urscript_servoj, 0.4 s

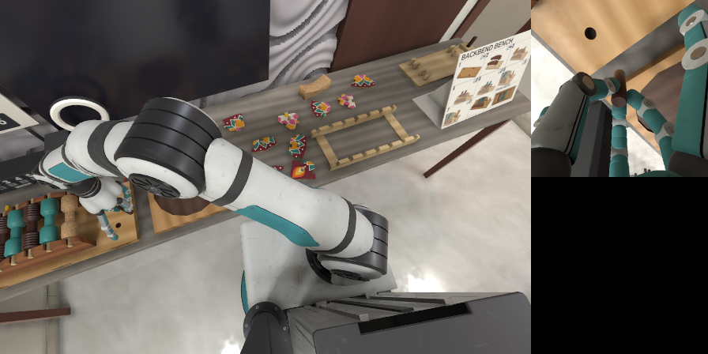R joints -67 47 80 0 53 145, 310 586 131, 0 0 -100, 20 -98 0, 12, tips 0 -13 146, 89 -29 145, 9 11 146, -9 12 146, -89 -29 145. Torso joints 679. Base. Camera 2 181 843, 43 -7 -90, -16 -99 0
servoj([-1.1660, 0.8281, 1.3880, 0.0018, 0.9197, 2.5334])
rq_move(235)
set_thumb([0.000, -0.013, 0.146])
set_index([0.089, -0.029, 0.145])
set_middle([0.009, 0.011, 0.146])
set_ring([-0.009, 0.012, 0.146])
set_little([-0.089, -0.029, 0.145])
set_torso([0.679])
set_base([0.000, 0.000, 0.0000])

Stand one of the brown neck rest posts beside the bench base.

servoj([-1.2242, 0.9738, 1.1640, 0.0047, 0.9917, 2.5898])
rq_move(254)
set_thumb([0.000, 0.001, 0.138])
set_index([0.090, -0.029, 0.145])
set_middle([0.000, 0.000, 0.138])
set_ring([-0.001, 0.000, 0.138])
set_little([-0.090, -0.030, 0.145])
set_base([0.000, 0.000, 0.0001])
